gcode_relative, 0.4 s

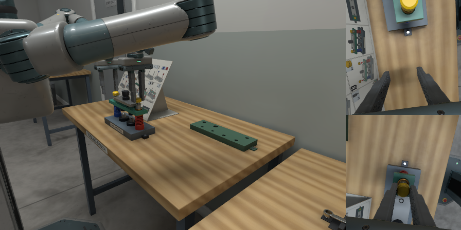R 435 -108 166, 0 0 -100, -100 -6 0, 28. L 444 239 133, 0 0 -100, -100 -6 0, 60. Base. Camera 38 -903 399, 55 77 -33, 81 -59 0

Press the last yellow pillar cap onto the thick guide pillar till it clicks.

T1 G91 G1 X-1.3 Y-0.9 Z-12.9 A0.0 B0.0 C0.0 S0.0
